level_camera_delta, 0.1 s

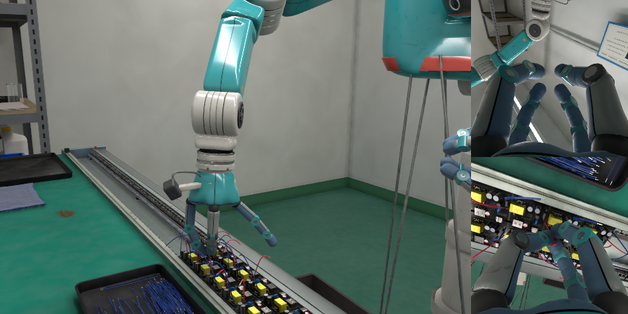R -39 293 646, -6 99 -9, -7 8 99, 0, tips 0 -3 121, 11 0 124, 0 3 121, -97 0 107. L 254 112 495, -91 -3 42, -29 76 -59, 18, tips 0 17 123, 17 0 123, 0 -15 123, -17 0 123. Camera 348, 0 22 98, 100 0 0

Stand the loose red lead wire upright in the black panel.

R501499500500501500500t500502499i497500499m500497498r500500500 L500500500500500500501t500500500i500500500m500500500r500500500
